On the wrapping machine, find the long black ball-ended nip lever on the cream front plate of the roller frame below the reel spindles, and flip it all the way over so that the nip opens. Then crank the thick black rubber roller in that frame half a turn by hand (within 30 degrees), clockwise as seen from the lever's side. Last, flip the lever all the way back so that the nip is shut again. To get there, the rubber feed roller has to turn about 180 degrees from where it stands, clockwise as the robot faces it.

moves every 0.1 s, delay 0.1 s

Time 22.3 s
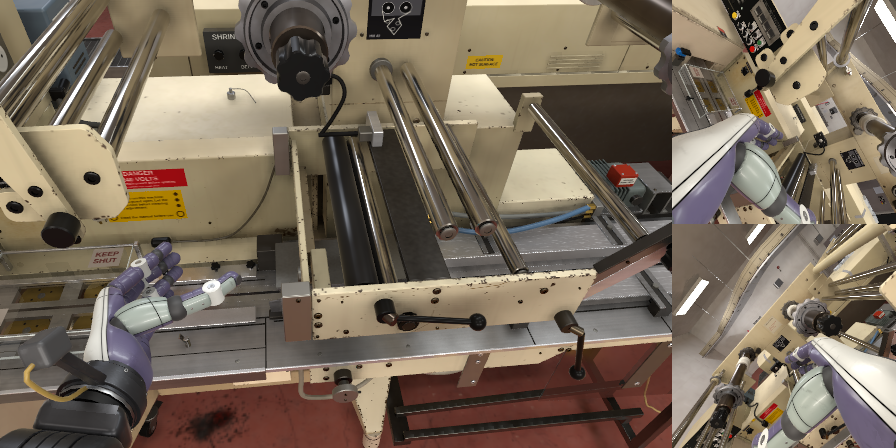C543 R576539314408510537538510592093t515490622i521603619m504605623r487605619l472601598e665589292 L466592330564501577573469439093t515510622i521397619m504395623r487394619l472398598e458663254

hold
L509505502501500505500t500496500i500503501m500504500r500504500l500502501
L522514505502501512500t500493500i500506502m500507500r500507500l500505503
L531520507502501517500t500490500i500509503m500510500r500510500l500507504
R501499499 L534521508503501519500t500490500i500510503m500510500r500510500l500507503
L534521508503501519500t500489500i500510502m500511500r500510500l501507503
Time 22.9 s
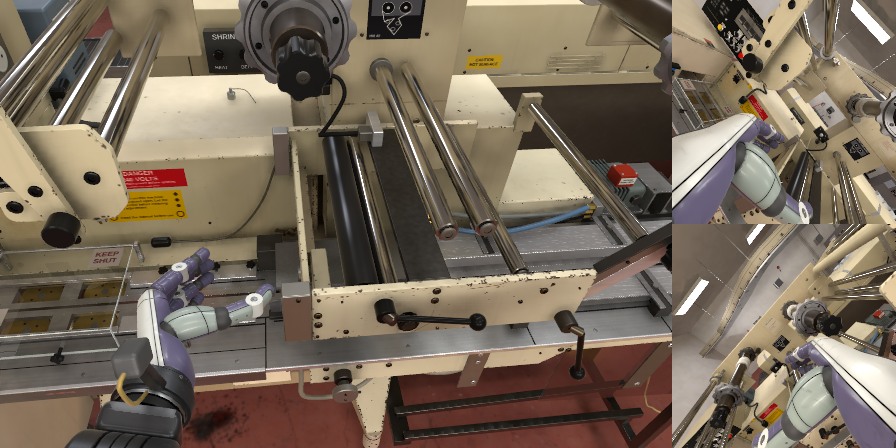C543 R576539314408510537538510592093t515490622i521603619m504605623r487605619l472601598e665589292 L476599333564511576577485438082t515501622i521404621m504404623r488404620l472405602e459667252

L535522507503501518500t500489500i500510501m500511500r500511500l501507503
L536522507503501518500t500490500i500511501m500511500r500511500l500506502
L536521506503501518500t500493500i500511500m500511500r500511500l500507502
L536521505503501519500t500495500i500511500m500511500r500511500l500508502
L536522505503501519500t500495500i500508500r500510500l500507502
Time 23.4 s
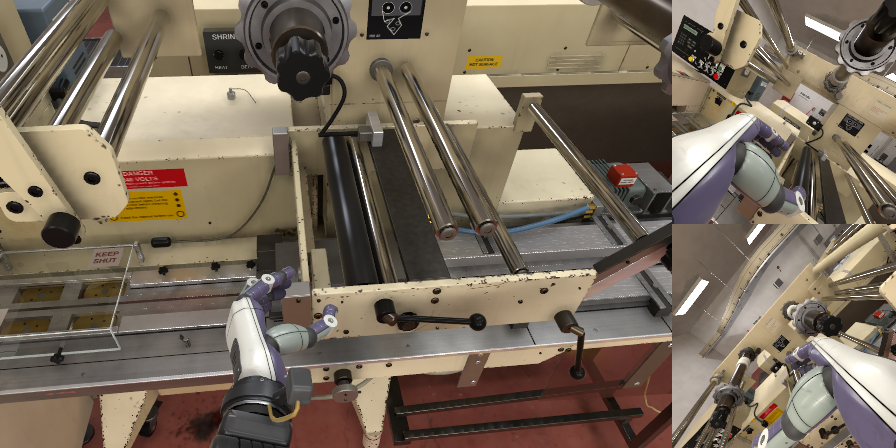C543 R576539314408510537538510592093t515490622i521603619m504605623r487605619l472601598e665589292 L495612337558529577576517437050t515486622i521422623m504421623r488421620l472416606e464674248

L536522504503501518500t500494500i500504500m500505500r500505500l500507502
L536521504503501518500t500493500i500504500m500504500r500503500l500508501
L536521504503501518500t500496500m500501500l500504501e508506502
L536521503503501518500t501491498i500509499m500505499l500503500e509505503
L535520503503501518500t500499500i500501500m500501500e512506504
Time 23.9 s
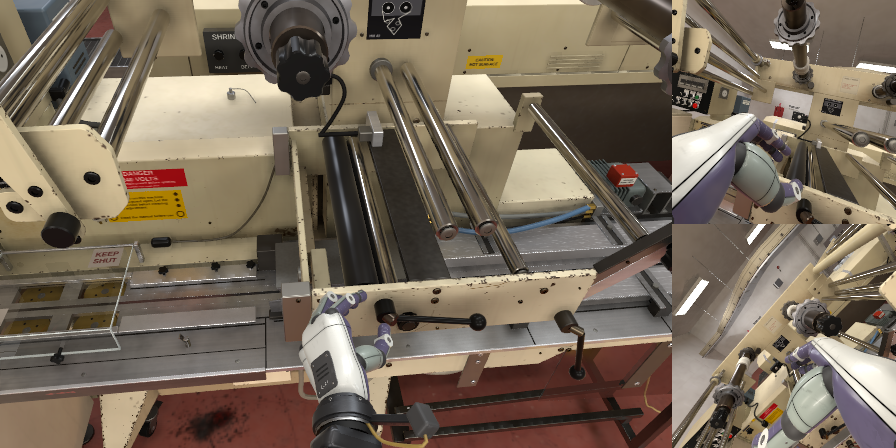C543 R576539314408510537538510592093t515490622i521603619m504605623r487605619l472601598e665589292 L515625340546543578564546438034t515478622i521430623m504429623r488429620l472426608e469678248

L534520503502501518500t500499500i500499500e513506505
L534520503502501519500t499500500i500496500e513505506
L533519504503501519500t499499500e513505506
L531518505503501518500e512504507
L529518505503501518500e511503508
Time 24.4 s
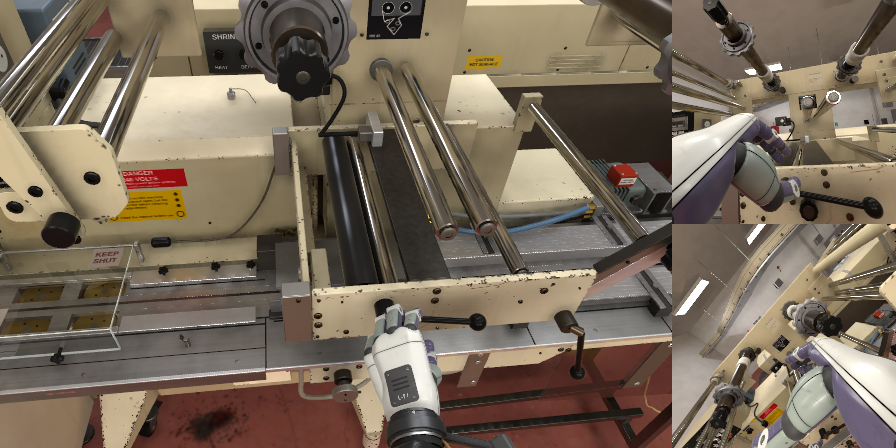C543 R576539314408510537538510592093t515490622i521603619m504605623r487605619l472601598e665589292 L533636342529552580542568440030t515475622i521430623m504430623r488429620l472427608e476681251

L528518506503501518500e511502508
L526518508502501518500
L524517511502501518500
L521517513503501519500
L518517515503501519500
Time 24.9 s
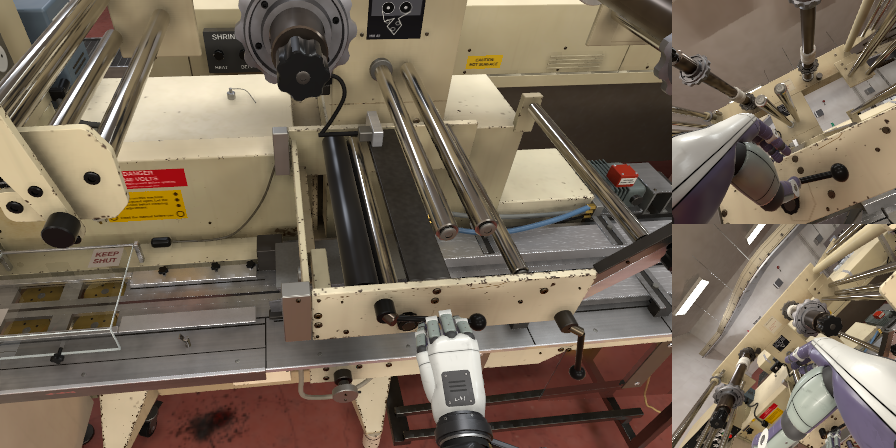C543 R576539314408510537538510592093t515490622i521603619m504605623r487605619l472601598e665589292 L547646347511555583514581444030t515475622i521430623m504430623r488429620l472427608e483682256

L515516518502501518500
L510511514502501512500
L504505506501501505500
L500501500
L499499499
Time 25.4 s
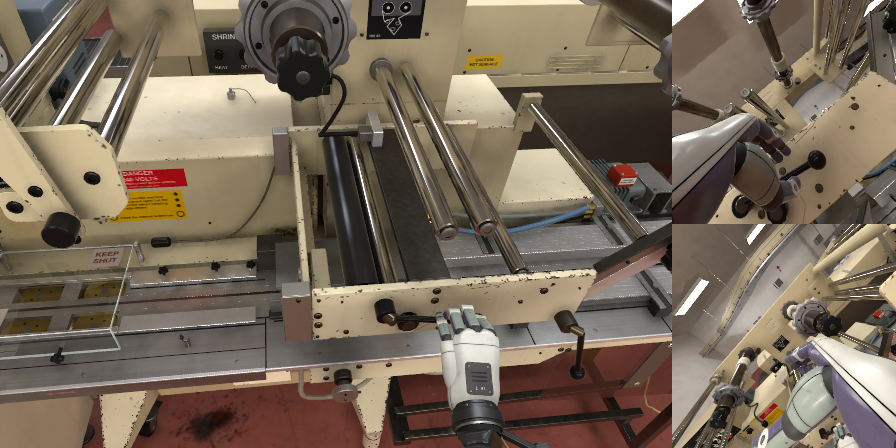C543 R576539314408510537538510592093t515490622i521603619m504605623r487605619l472601598e665589292 L552652353499553585494584447030t515475622i521430623m504430623r488429620l472427608e485681260

hold
R500500500
L500501502t500498500m500502500r500503500l501505500e498497502
L500507511t500495500i500503500m500505500r500506500l501508500
L500512519m500505500r500506500l500507500
L501511518t500496500i500504500m500505500r500506500l500505500
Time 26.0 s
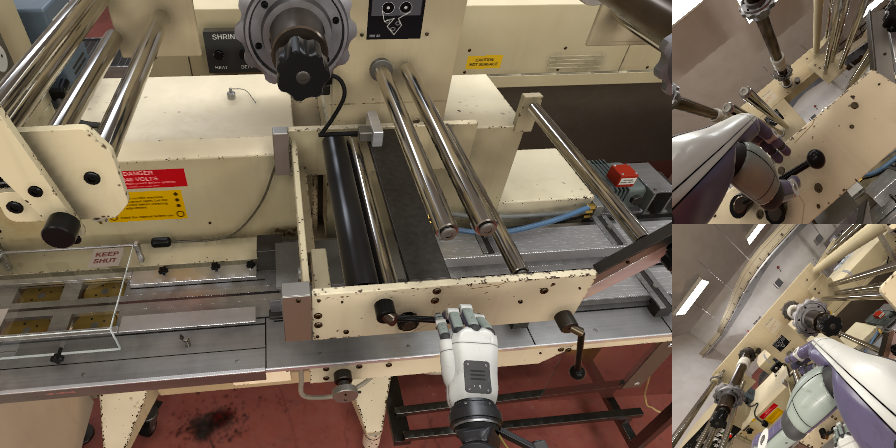C543 R576539314408510537538510592093t515490622i521603619m504605623r487605619l472601598e665589292 L552654355499553584494584447027t515473622i521430623m504432623r488432620l473432608e485680261

L501506511t500496500i500504500m500505500r500506500l500504500
L500502504t500496500i500504500m500505500r500506500l500504500
Lt500496500i500504500m500505500r500506500l500503500
L500500500t500496500i500504500m500505500r500506500l500504500
Lt500496500i500504499m500505500r500501499
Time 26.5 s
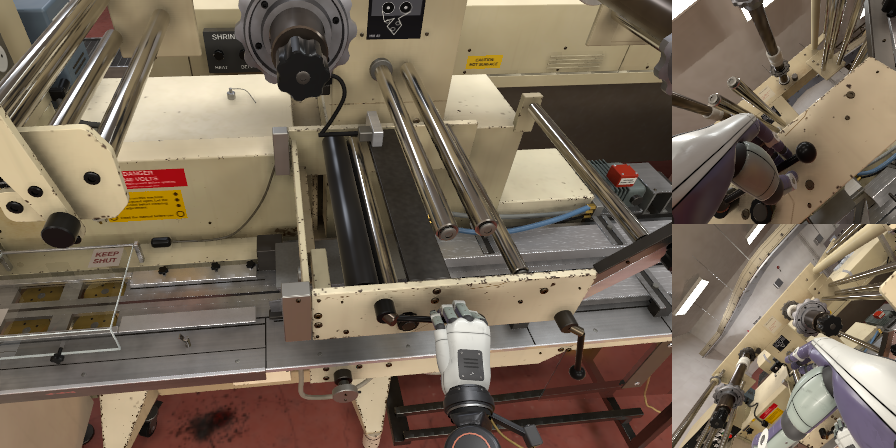C543 R576539314408510537538510592093t515490622i521603619m504605623r487605619l472601598e665589292 L552657361500553585494584447013t515467622i521437623m504441623r487441620l472439608e487680262

Lt500496500i500504499m500506500l500499500
Lt500496500m500501499
L500499499500500498500t500496500i500499500m500500499
L500497499500500497500t500499500i500495501m500503499
L500492499501500494500t502483492i499505499m500509497r500503499
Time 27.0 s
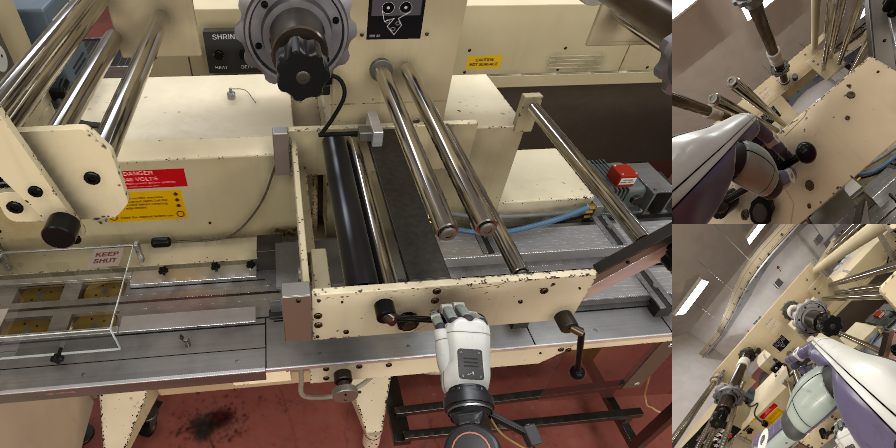C543 R576539314408510537538510592093t515490622i521603619m504605623r487605619l472601598e665589292 L552657361500554584495584447005t515462622i521441622m504443623r487441619l472439608e487680262

L500486499502500489500t505468481i499515495m501513494r501505498l500501500
L499480499502500485500t507459472i499522492m501515493r501506498l500502500e506502501
L498475498503500482500i499516493m501514493e506502501
L495474497503500481500i499517493m502514493l501502500
L493476496502499481500t507463474l501502500
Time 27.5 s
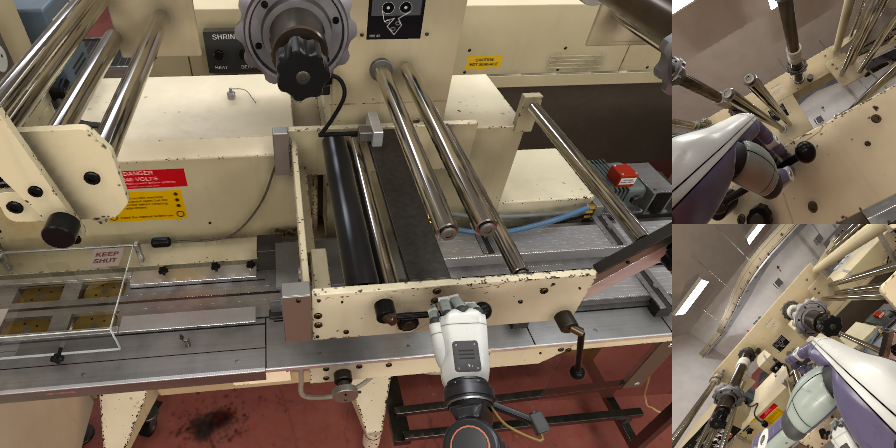C543 R576539314408510537538511592093t515490622i521603619m504605623r487605619l472601598e665589292 L552650362512550586514585449000t515459621i519444621m501447623r488444619l472440608e490682262

L490478496502499480500t507464475i503519493l500503500
L488479496502499480500l500503499
L487479496502499481500
L487480495503500481500e506504496
L486481495503500480500t504464475l500498500e505504496
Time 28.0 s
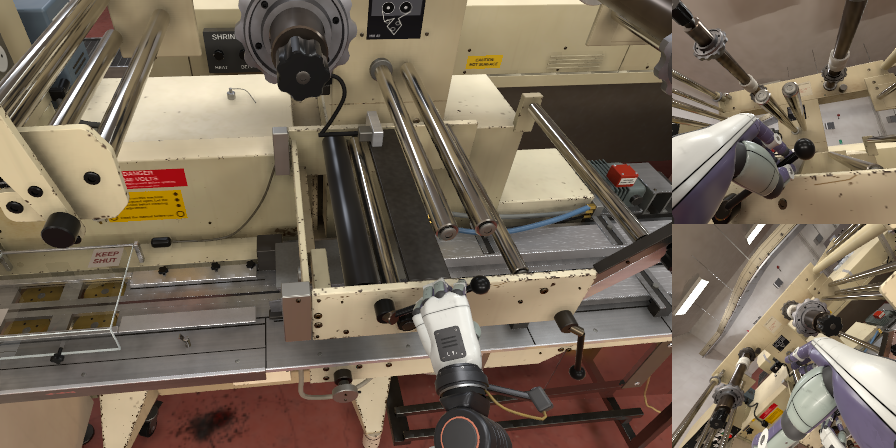C543 R576539314408510537538511592093t515490622i521603619m504605623r487605619l472601598e665589292 L548638361528540587544576452000t517458620i525443622m502448623r488445618l473443607e495684261

L484481494503499481500
L483483494502499482500
L483485494502500483500i495520492l500498500
L484488494502500485500e503504495
L486491495502499488500t504465477i498521491m504514492r500503499e496500498
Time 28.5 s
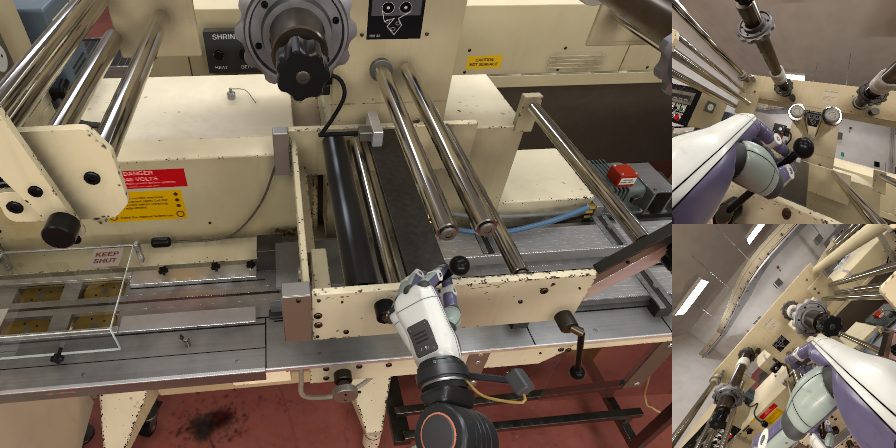C543 R576539314408510537538511592093t515490622i521603619m504605623r487605619l472601598e665589292 L540629361540523589568558454000t517457620i522442622m502448623r488445618l473440607e498687258

L491496496501499491500t504467478l500498500e493499499
L492496496501499494500e493498500
L492496495
Lt505465476i503518493l500499500
hold
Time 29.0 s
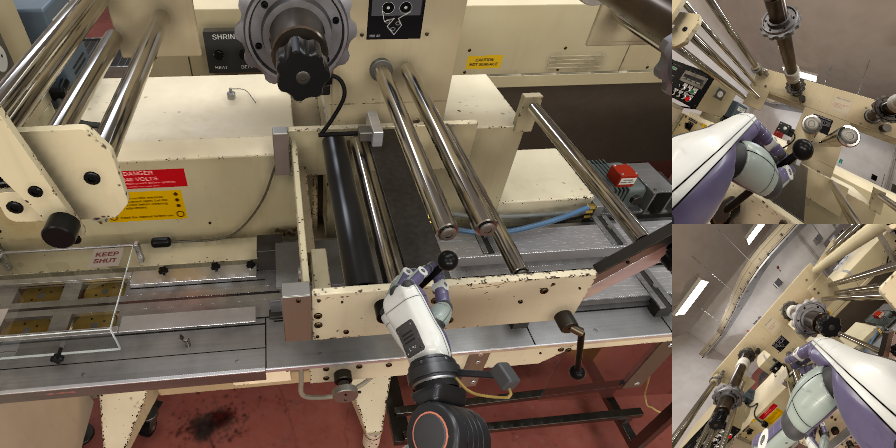C543 R576539315408509537538511592093t515490622i521603619m504605623r487605619l472601598e665589292 L538627361543516589575548455000t515458621i517444621m502449622r488446618l473438607e497687258

L492496494
L493496494t503473485i503514495m503510495r500502499
R497499497 L493497494500499500500t500492497i501504499m501503499r500501500
R497499497 L494497495500499501500t500501500i499500500m500499500r500499500
L496498496500499503500i499499500l500499500
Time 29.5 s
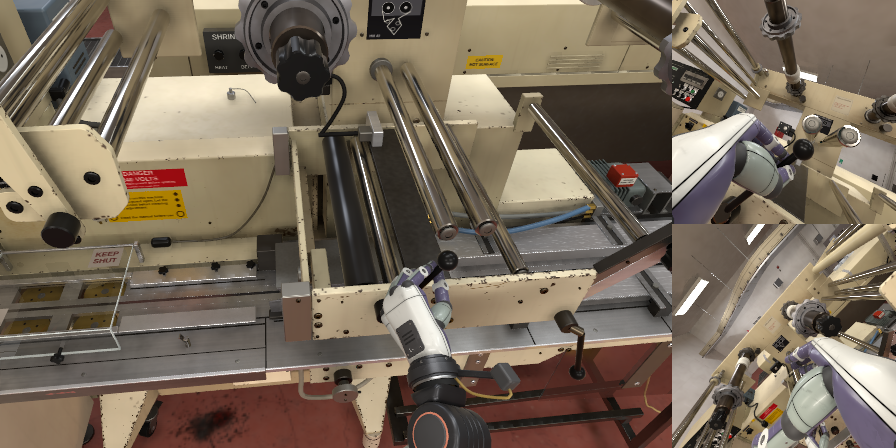C543 R576539314408510537538511592093t515490622i521603619m504605623r487605619l472601598e665589292 L537627360543516589575548455000t515459621i519443621m501448623r487445618l473437607e497687258

L499500497500500503500t500498499i499499500m500499499r500499500
L501501498499500503500t500497498r500499500l500498500
R500499498 L501500496499500504500t500500498i499497500m499497499r500496500l500496500
L496498488498501505500t500507499i500490501m500490500r500495500l500492501
L490496481497503506500t500512500i500483501m502487500r500490501l501492500
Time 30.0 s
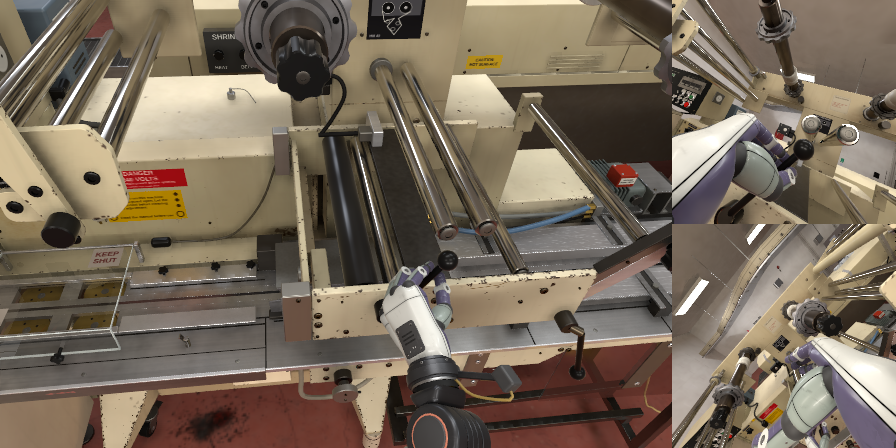C543 R576539314408510537538511592093t515490622i521603619m504605623r487605619l472601598e665589292 L537627360541518589573552455005t515462621i517441622m501444623r487443619l473435607e495686258

L484495478495505510500t500513501i503483501m502485499r500493500l500490499
L480495481493508513500t500508501i504491500m502492500r500492500e446477494
L477495487492509515500t500503501i503499500m501498500l499497500e441468494
L476497494492508515500i502502500e445464493
L475499503492508515500i501503500m501501500l500502500
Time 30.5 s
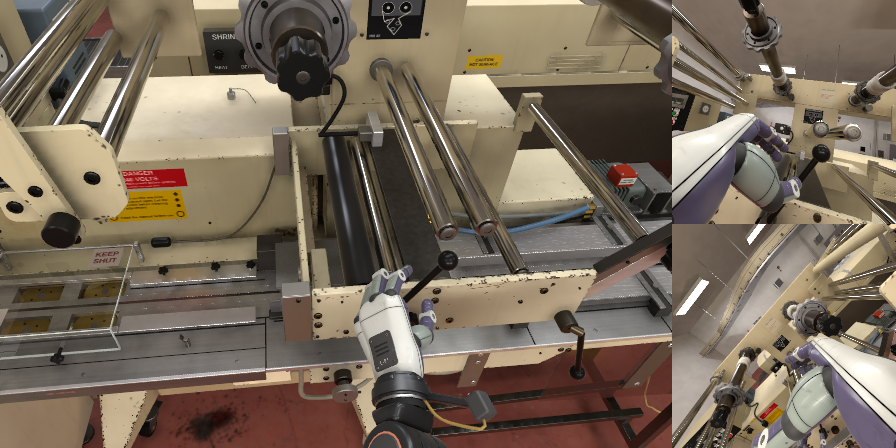C543 R576539314408510537538510592093t515490622i521603619m504605623r487605619l472601598e665589292 L528625350545536582556560443036t515476622i520423623m503428623r487431619l473422607e473677255

L473501512492509515500i500503500r500499500
L472502522493509515500i500503500l500502500
R500500500 L472503531493508514500i500503500l500502500
L474505539492508514500l500502500
L477507545492508514500i500502500
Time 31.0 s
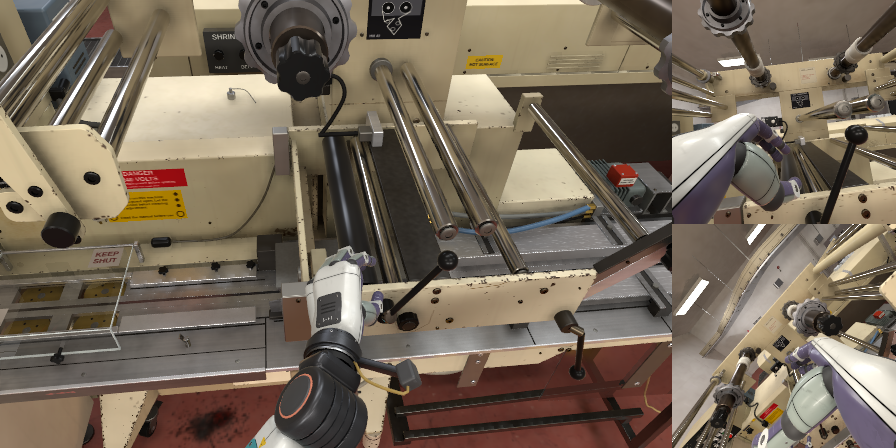C543 R576539314408510537538510592093t515490622i521603619m504605623r487605619l472601598e665589292 L513627358543559568528562427033t515476622i521427623m504429623r487429619l472425607e452655254

L480509549493507513500
L483512549494507512500l500501500
L488514546495507511500
L492515542495506510500
L495517534496505510500l500501500
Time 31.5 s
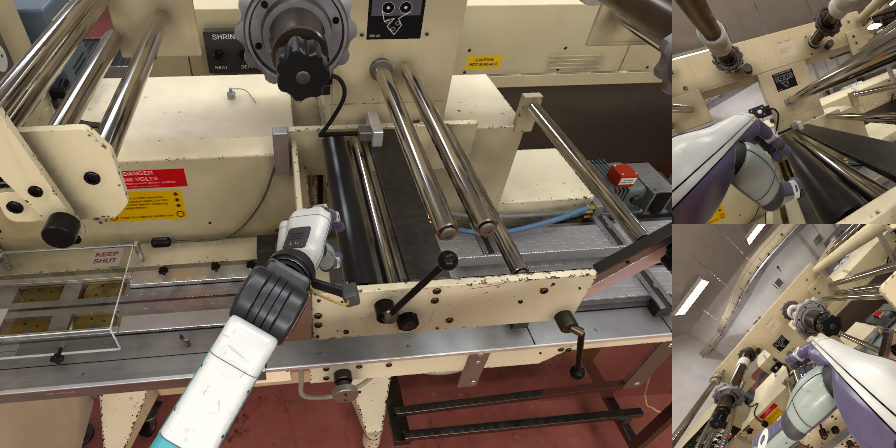C543 R576539314408510537538511592093t515490622i521603619m504605623r487605619l472601598e665589292 L502633383536577553503556417032t515476622i521429623m504429623r487429619l472427607e453639268

L498519525497504509500
L503524514498502505500
L507524505l501501500
L511516501e503505501
L512504501
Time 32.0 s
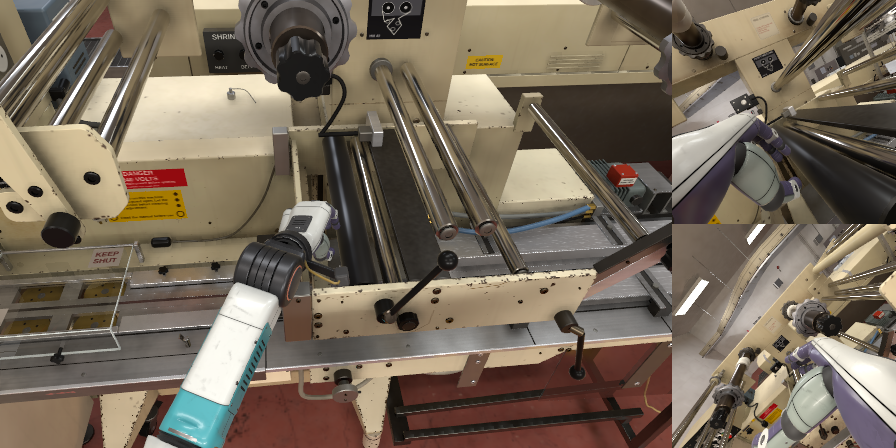C543 R576539314408510537538510592093t515490622i521603619m504605623r487605619l472601598e665589292 L501645395530584546491551414032t515476622i521429623m504429623r487429619l472428607e461638276

L509498500
L505495500
L505491500t503497499i500499500l499498500
L508489500t503499500i500500501l500500501
L512489501t504498500
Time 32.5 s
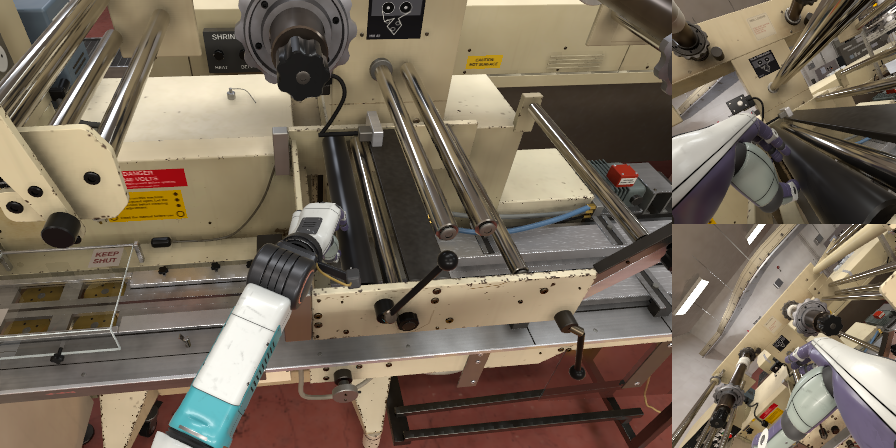C543 R575539314408510537538510592093t515490622i521603619m504605623r487605619l472601598e665589292 L505644395529583547492551414033t511477622i521429623m504429623r487429619l473429607e461637277

R501500500 L515491502t506498500i500501500l500499500
L517494502t509497500
L519499503t510497500
L518504504t508500501
L515506502
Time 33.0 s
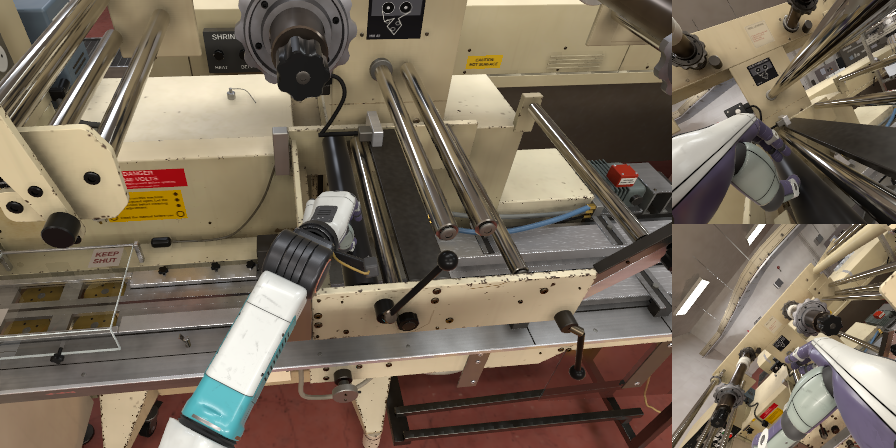C543 R576539313408510537538510592093t515490622i521603619m504605623r487605619l472601598e665589292 L511639395529583547491551414028t518473621i521430623m504429623r487429619l473427608e464636280

L511507501
L509506501t497503502
L507505500t496504502
L504503500t495505501
L504497500t494504500
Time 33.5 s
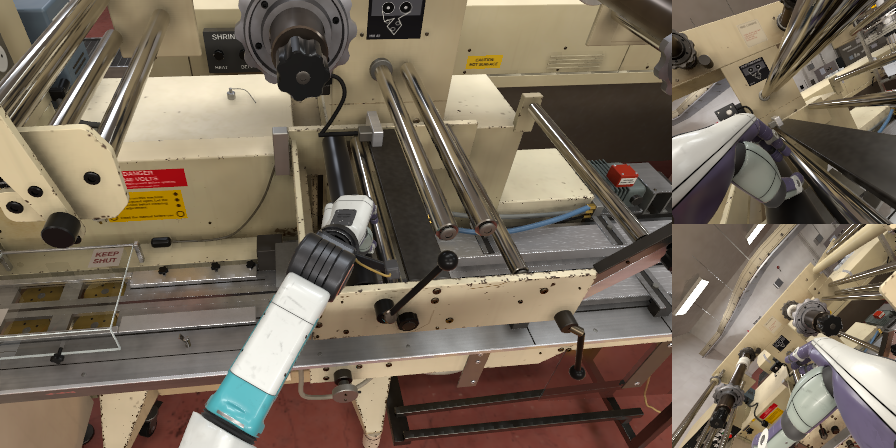C543 R576539314408510537538510592093t515490622i521603619m504605623r487605619l472601598e665589292 L518642397529583547492551414029t520473622i521430623m504429623r487429619l473427608e467638282

L505490496t494503500
L503480486502499497500t495503500
L499476481503497495500t499500500
L496485487502498496500
L498495496t501498500
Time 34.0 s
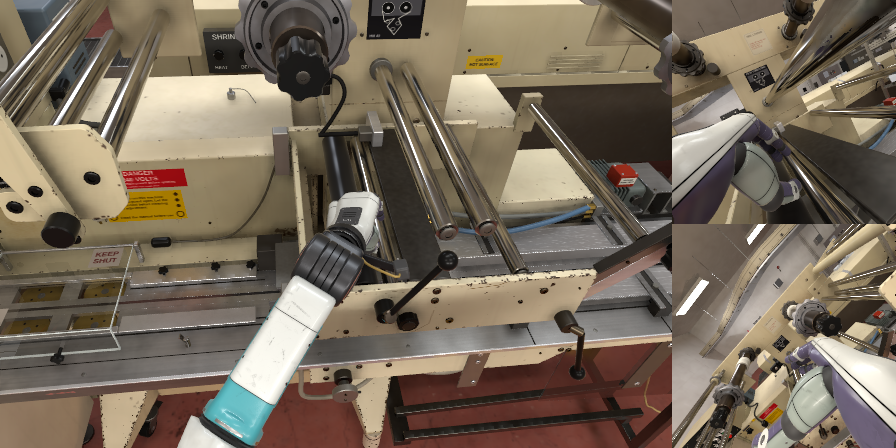C543 R576539314408510537538510592093t515490622i521603619m504605623r487605619l472601598e665589291 L519635392531581549496553415033t514477623i521430623m504429623r487429619l473427608e465638280

hold
hold
L501499499
hold
L499495486501498497500
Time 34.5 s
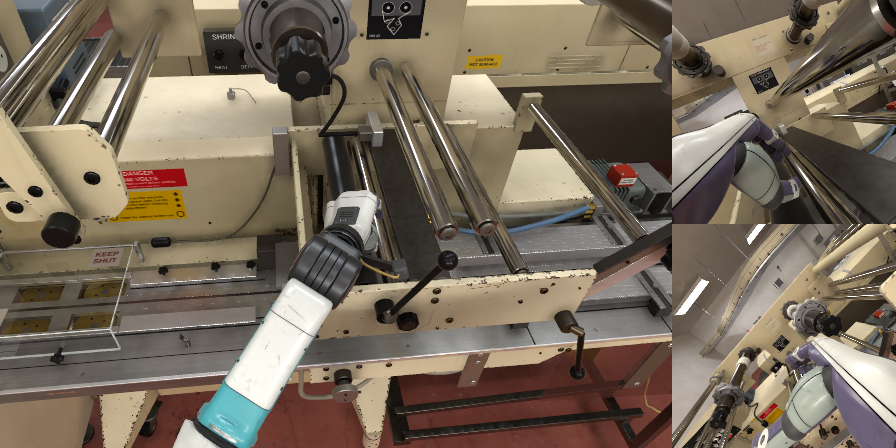C543 R576539314408510537538511592093t515490622i521603619m504605623r487605619l472601598e665589292 L519634391532580550496554416031t514475623i521430623m504429623r487429619l473427608e464638279

L498488466504495491500
L498485451506493488500
L499487447507493488500e479521466
L503491449507493487500
L507494451507493486500
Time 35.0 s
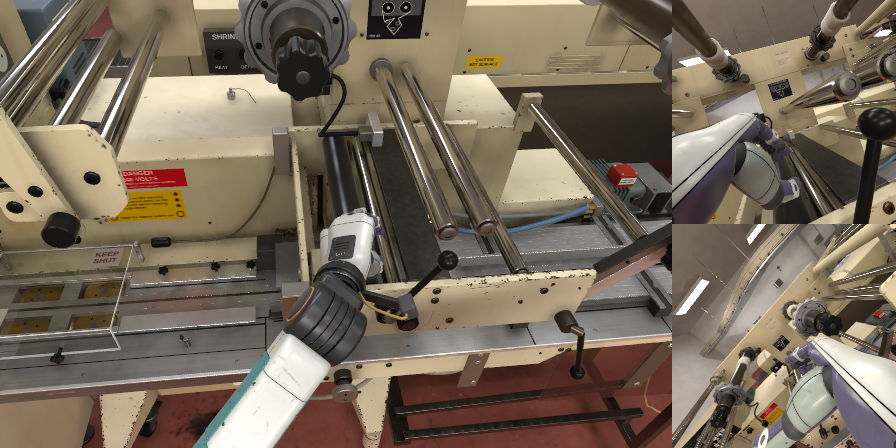C543 R575539314408510537538510592093t515490622i521603619m504605623r487605619l472601598e665589292 L518628373539570560513560421031t514475623i521430623m504429623r487429619l473427608e456646267

L510496456507492486500
L512497464507492486500
L515498474507492485500
L518500483507492485500e529535497
L519502493508492485500e536535501
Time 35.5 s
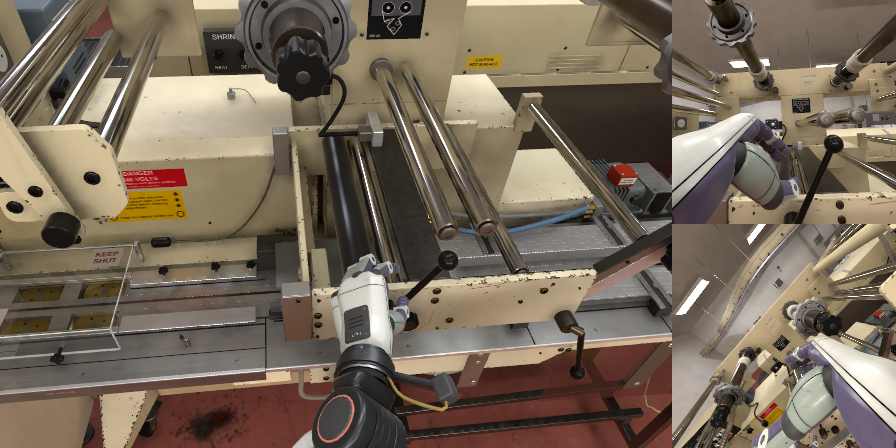C543 R576539314408510537538510592093t515490622i521603619m504605623r487605619l472601598e665589292 L524625352545549574541563433031t514475623i521430623m504429623r487429619l473427608e459664256

L519503501508492486500
L519504509507492486500
L519505516507492486500
L517506518506493489500
L514505517504496493500
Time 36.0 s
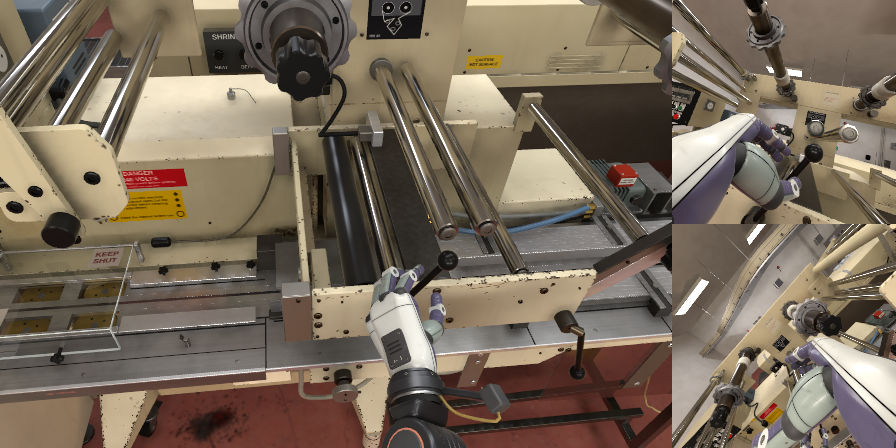C543 R576539314408510537538510592093t515490622i521603619m504605623r487605619l472601598e665589292 L534626354543526586566556450031t514475623i521430623m504429623r487429619l473427608e483681258

L510503512502498498500
L507503505500499503500
L509505501499500508500
L513508502499500513500e494494505
L516511502498500517500e492493506
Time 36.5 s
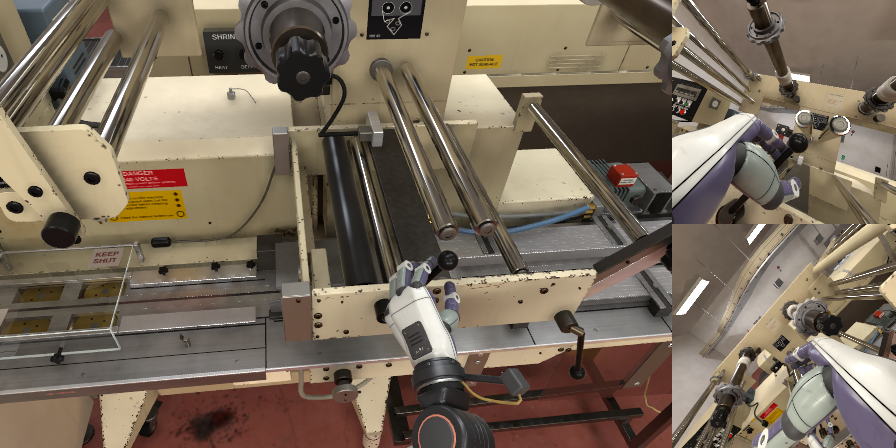C543 R576539314408510537538510592093t515490622i521603619m504605623r487605619l472601598e665589292 L540629360539523589568557455031t514475623i521430623m504429623r487429619l473427608e492684260

L518515501498501518500t501500499e494494506
L518517501498501519500i500505499e495495505
L517518501497500520500i500507499e495494505
L514519501497500519500e494494504
L511519500498500519500i500506499e493495503
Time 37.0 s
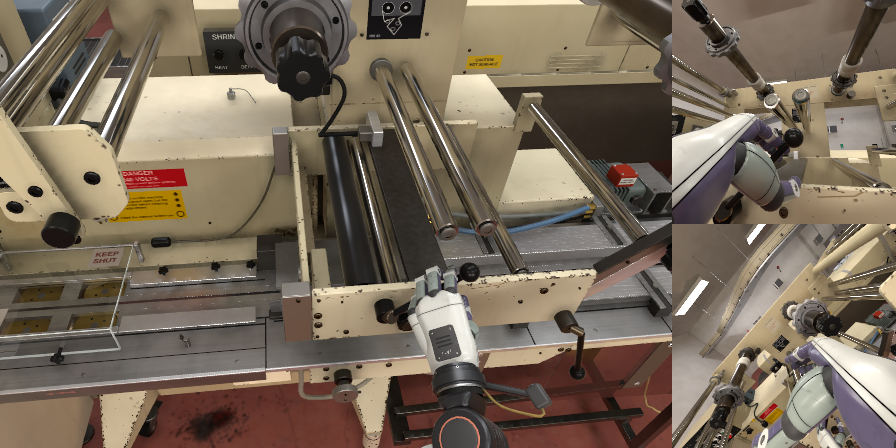C543 R576539314408510537538510592093t515490622i521603619m504605623r487605619l472601598e665589292 L548637361529538588545575453032t515475622i521427623m504429623r487429619l473427608e489680263

L509520500498500519500i500506499e493495502
L507521500498500519500i500507499e493495502
L505522499497500519500
L504522499497500519500
L502521499498501518500
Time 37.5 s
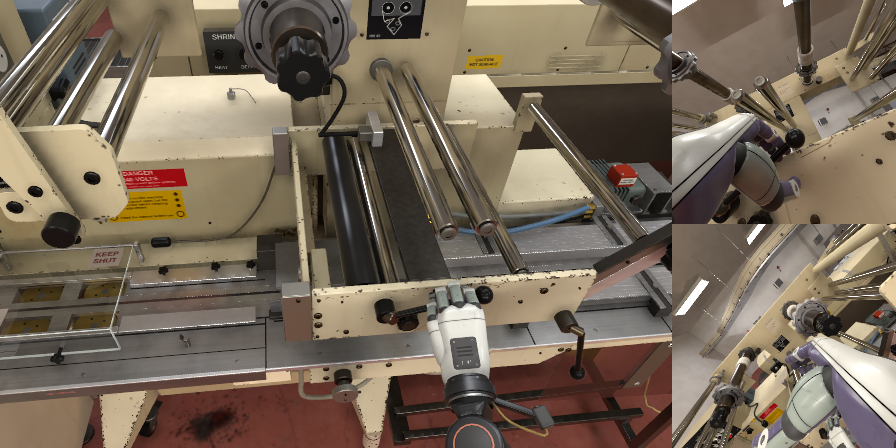C543 R576539314408510537538511592093t515490622i521603619m504605623r487605619l472601598e665589292 L552649362512550586516585449032t515475622i522428623m504429623r487429619l473427608e486678265

L499521498498501517500i499506500
L498519498498500516500i499506500
L498515498498500513500e492494501
L498509499499500508500i500499500
Li500497500
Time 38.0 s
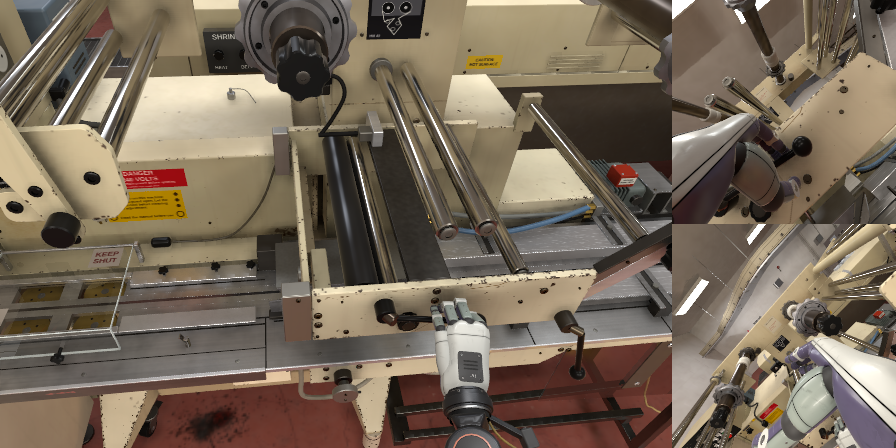C543 R576539314408510537538510592093t515490622i521603619m504605623r487605619l472601598e665589292 L552659361496554584489583446029t515475622i521433623m504429623r487429619l473427608e482675265

L499502500500500501500i500498500
L500500499
R500499498 Lt500501500i500499500m500499500r500499500l500499500
L501496499500500498500t500505500i500497499m500496500r500496500l500496499
L501490497500500494500t500508500i500493499m500493500r500492500l500493499
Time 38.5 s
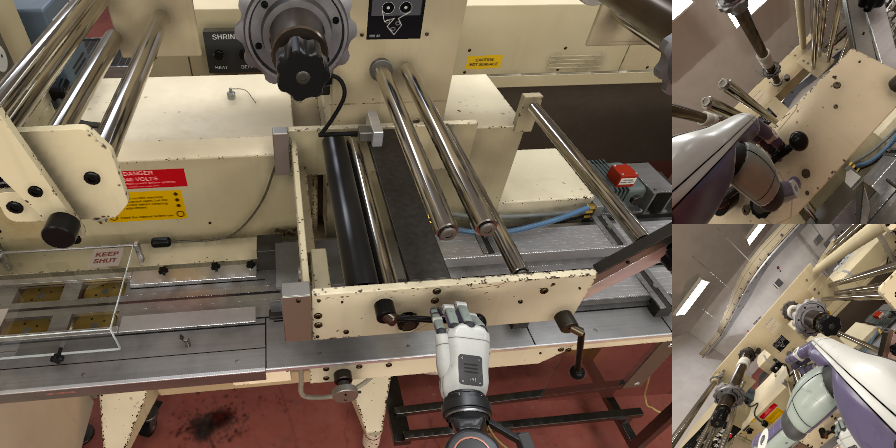C543 R576539313408509538538510592093t515490622i521603619m504605623r487605619l472601598e665589291 L551661361494554584486583446032t515475622i521428623m504429623r487429619l473427608e481675265

L501485488501500494500t500510500i500490500m500490500r501490500l500491498
R500499499 L501483476501500497500t500510500i500490500m500490500r501490500l500490498
L502482464t500507500e493502493
L503483455i500497500e494503492
L504486453e497507489
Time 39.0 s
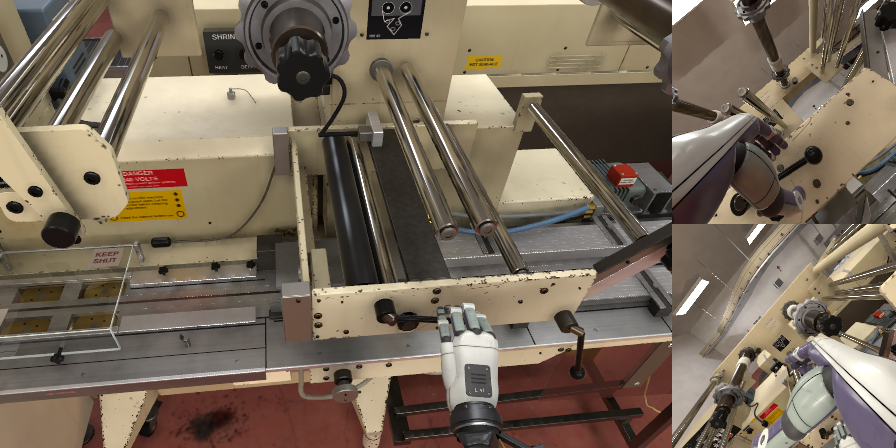C543 R576539314408510537538510592093t515490622i521603619m504605623r487605619l472601598e665589292 L552653351498554584492584446057t515488622i521416623m504416623r488416619l472414605e480676263

L504489454e501509488
L503493467e502507492
L501497486
hold
L500500500
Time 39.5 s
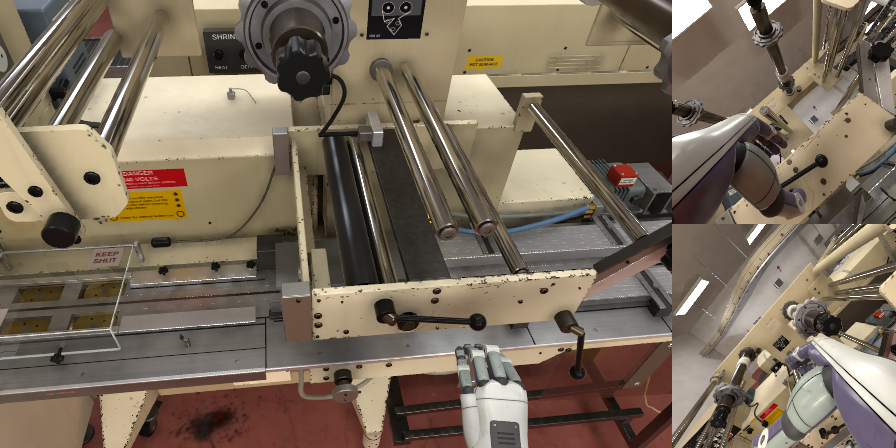C543 R576539314408510537538510592093t515490622i521603619m504605623r487605619l472601598e665589292 L554648332498554584492584446060t515489622i521415623m504415623r488415619l472413605e480679259

hold
hold
hold
hold
hold
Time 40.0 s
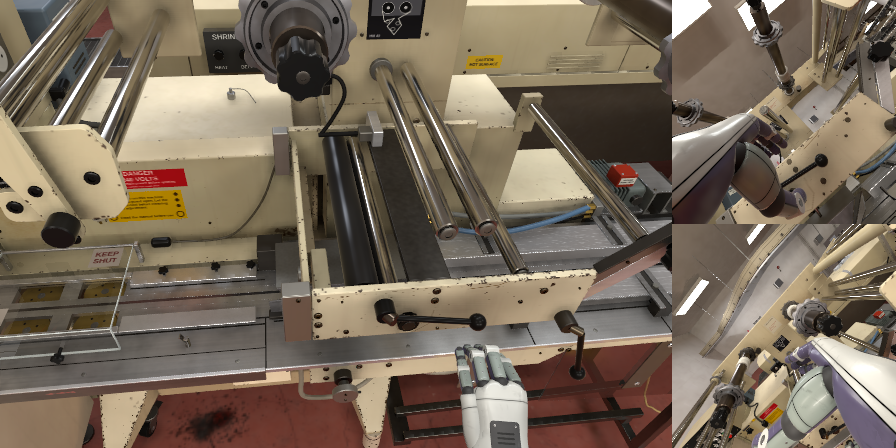C543 R576539314408510537538510592093t515490622i521603619m504605623r487605619l472601598e665589292 L554648332498554584492584446060t515489622i521415623m504415623r488415619l472413605e480679259

hold
hold
hold
hold
hold
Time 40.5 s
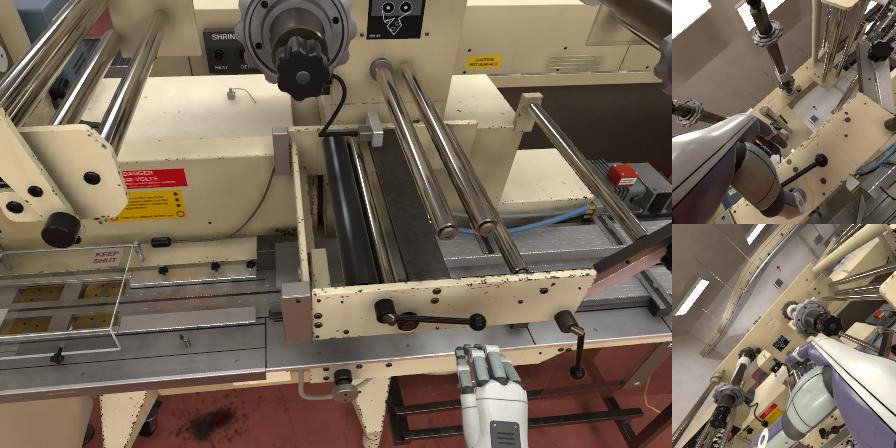C543 R576539314408510537538510592093t515490622i521603619m504605623r487605619l472601598e665589292 L554648332498554584492584446060t515489622i521415623m504415623r488415619l472413605e480679259

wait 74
R500500501 L500500501
R499500501 L499500501
hold
hold
L501500499
hold
hold
hold
hold
hold
hold
hold
hold
hold
hold
hold
hold
hold
hold
hold
hold
hold
hold
hold
hold
hold
hold
hold
hold
hold
hold
hold
hold
hold
hold
hold
hold
hold
hold
hold
hold
hold
hold
hold
hold
hold
hold
hold
hold
hold
hold
hold
hold
hold
hold
hold
hold
hold
hold
hold
hold
hold
hold
hold
hold
hold
done
